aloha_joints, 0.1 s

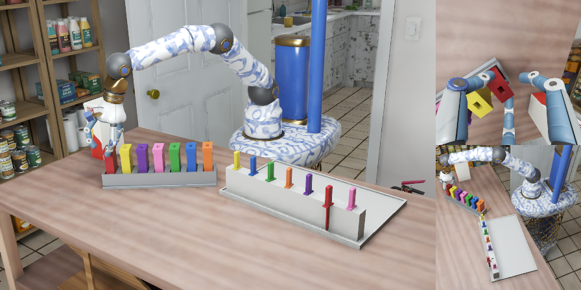R joints -1 43 -28 64 9 63 93, 654 -192 1090, 17 -25 -95, -42 -89 16, 50, tips 0 -35 147, 25 15 145, -30 19 147. Torso joints 581. Base. Camera 1478 845 1611, -74 -55 -38, -59 81 -4
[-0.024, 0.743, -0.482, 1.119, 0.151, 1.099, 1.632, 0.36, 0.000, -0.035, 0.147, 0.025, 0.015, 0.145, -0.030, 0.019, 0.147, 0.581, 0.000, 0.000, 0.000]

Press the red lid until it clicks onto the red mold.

[-0.023, 0.745, -0.482, 1.118, 0.151, 1.099, 1.631, 0.26, 0.000, -0.032, 0.146, 0.027, 0.015, 0.146, -0.028, 0.015, 0.146, 0.580, 0.000, 0.000, 0.000]
